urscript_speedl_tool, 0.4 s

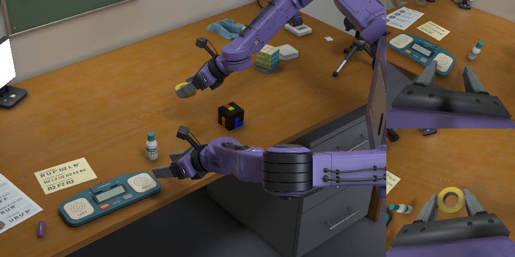R -25 1004 1646, -69 66 30, 40 0 92, 61. L -73 1041 1316, -69 53 49, 58 0 81, 63. Camera 1134, 0 57 82, 100 0 0

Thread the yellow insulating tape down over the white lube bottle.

speedl(in_tool([0.023, -0.229, 0.035, 0.43, 0.11, -0.36]), a=5) # right
rq_move(114) # right
speedl(in_tool([0.000, 0.000, 0.000, 0.00, 0.00, 0.00]), a=5) # left
rq_move(83) # left
